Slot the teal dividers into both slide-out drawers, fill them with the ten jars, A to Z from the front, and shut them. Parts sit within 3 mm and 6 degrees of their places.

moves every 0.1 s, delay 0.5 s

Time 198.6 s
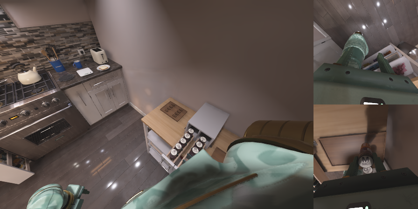C545 R646655286500600500581500441040e603587229 L417661250500600500506500600071e425610178 E469545

R442499503492498509500e507495504
R443499504494498508500e506498505
R444499505496498506500e503501505
R444499505499497502500e496506503
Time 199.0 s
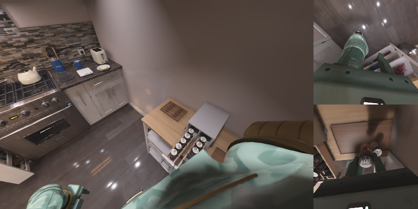C545 R626647287494600493582501443040e601586224 L417661250500600500506500600071e426610178 E469545

R444500506502497499500e489511501
R445500507505498496500e483515499
R447500508508498494500e478518498
R447500510509498493500e475521501
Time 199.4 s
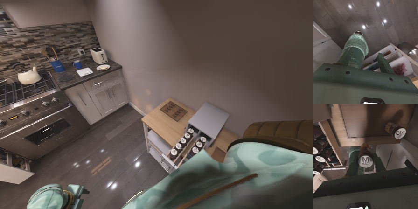C545 R600647288484597483583504445040e602585225 L417661250500600500506500600071e425610178 E469545

R448499513508498493500e477522509
R453499521507498495500e484523523
R460500527505499497500e485524532
R473501524
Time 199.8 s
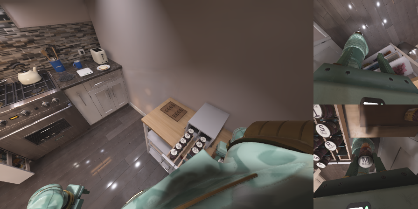C545 R574647291493599491586502449040e595592225 L417661250500600500506500600071e425610178 E469545

R484501518
R493500509
R498499502
R500499500
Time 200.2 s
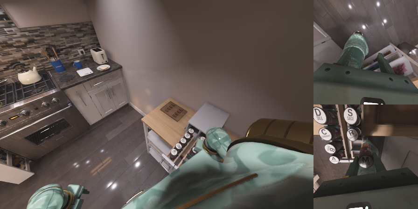C545 R556647299500600500587500450040e587602234 L417661251500600500506500600071e426610178 E469545

hold
hold
R501503500
R502507500
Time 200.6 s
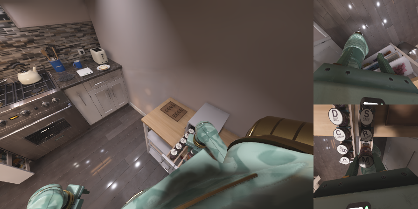C545 R552648304500600500587500450040e583606240 L417661250500600500506500600071e425610178 E469545

R501509499
R500511499
R500515500
R501519500
R501522499
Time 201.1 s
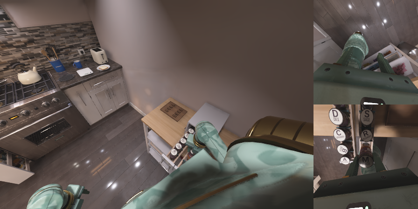C545 R552649304500600500587500450040e584605240 L417661250500600500506500600071e425610178 E469545

R500523499
R500521499
R500516500
R500510500
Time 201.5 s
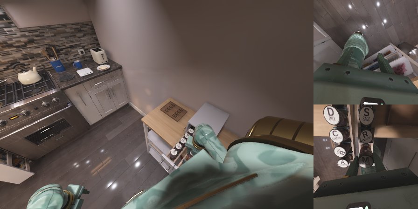C545 R552655304500600500587500450040e584605239 L417661250500600500506500600071e425610178 E469545

R500506500
R500503499
hold
hold
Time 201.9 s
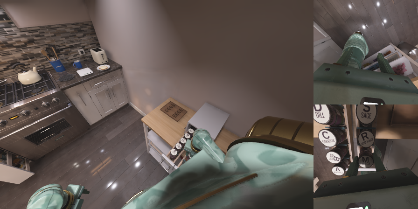C545 R552665304500600500587500450040e584605239 L417661250500600500506500600071e425610178 E469545

R500501500500500500511
hold
hold
R500499500
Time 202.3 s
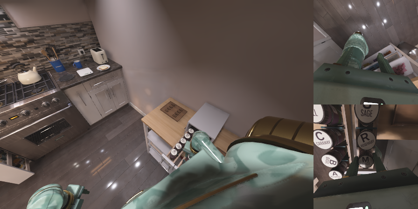C545 R552668304500600500587500450040e584605239 L417661250500600500506500600071e425610178 E469545

R500491500
R500476500
R509471497
R525478491
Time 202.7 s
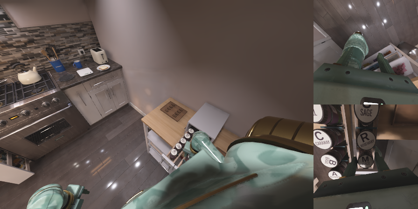C545 R552668304500600500587500450051e584605239 L417661250500600500506500600071e425610178 E469545

R538488486499501500500
R544495483499502500500
R547499481500502500500
R547500481500502500500
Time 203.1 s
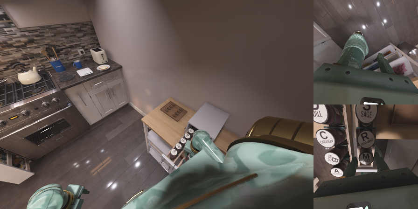C545 R553661304500600501587501450051e585604238 L417661250500600500506500600071e425610178 E469545

R546500482500502499500
R546500483500502499500e500484477
R546500482500503500500e483496476
R546500481500503500500e475505480
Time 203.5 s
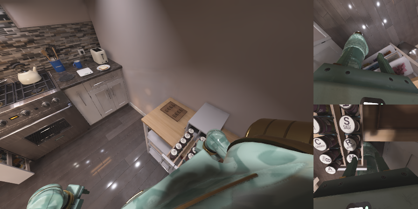C545 R572657297500600500586500449051e595594228 L417661250500600500506500600071e425610178 E469545

R545500482500502500500e474510487
R545500482499502500500e484507493
R545501482499502499500e496499497
R546501482499502499500e498501500
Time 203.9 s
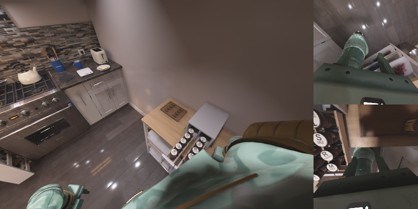C545 R590656290500600500584500446051e595586218 L417661250500600500506500600071e425610178 E469545

R546501482500502500500e501502503
R544503482e508498504
R537505485e509497505
R525509490
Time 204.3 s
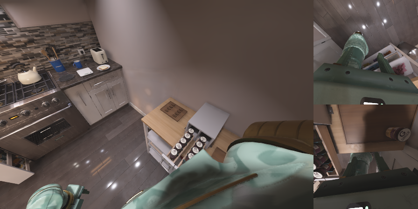C545 R611656282499600500582501443051e589588214 L417661250500600500506500600071e426610178 E469545

R513508496
R504504499
hold
hold
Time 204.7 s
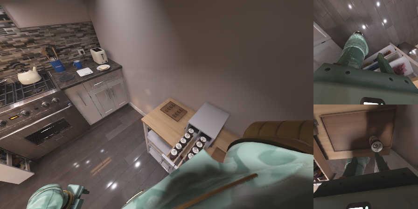C545 R631657275499600500581501442051e592587216 L417661251500600500506500600071e425610178 E469545

R500509499
R500519499
R500522500
R500521500
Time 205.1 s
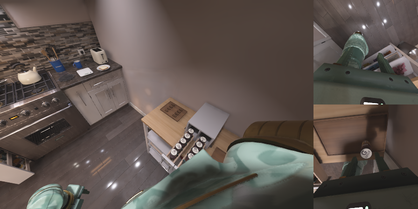C545 R636660273500600500581500442051e592588217 L417661250500600500506500600071e425610178 E469545

R500515500
R500509500
R500504500
hold
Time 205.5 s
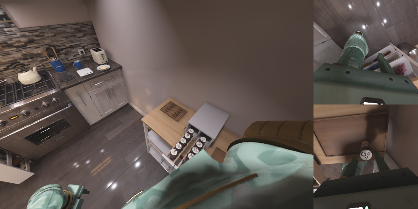C545 R636667273500600500581500442051e591591219 L417661250500600500506500600071e425610178 E469545

hold
R500500500500500500482
hold
hold
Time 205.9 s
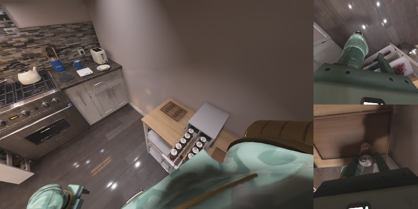C545 R636671273500600500581500442051e590592221 L417661250500600500506500600071e425610178 E469545

hold
hold
hold
R500486500500500500490
